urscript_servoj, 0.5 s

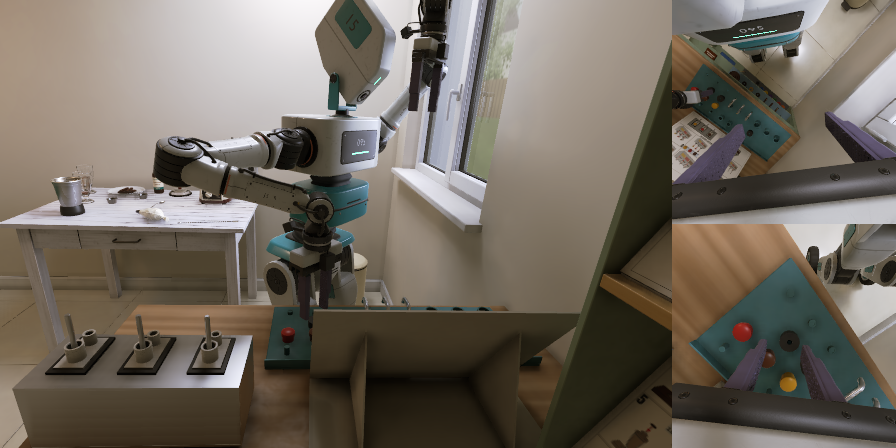R joints 65 92 -88 136 74 -74 52, 270 -360 64, -1 0 -100, 11 99 0, 54. L joints 144 13 -88 74 -40 114 -107, 320 40 546, 0 0 -100, 0 100 0, 128. Torso joints 394. Base. Camera 720 -933 539, -54 78 -33, 81 59 5
servoj([1.1267, 1.6026, -1.5325, 2.3659, 1.2843, -1.2872, 0.9142]) # right
rq_move(147) # right
servoj([2.5145, 0.2266, -1.5432, 1.2846, -0.6926, 1.9970, -1.8667]) # left
rq_move(0) # left
set_torso([0.394])
set_base([0.000, 0.000, 0.0000])

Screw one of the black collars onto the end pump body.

servoj([1.1078, 1.5751, -1.5441, 2.3802, 1.2486, -1.2714, 0.9360]) # right
set_base([0.000, 0.000, -0.0006])
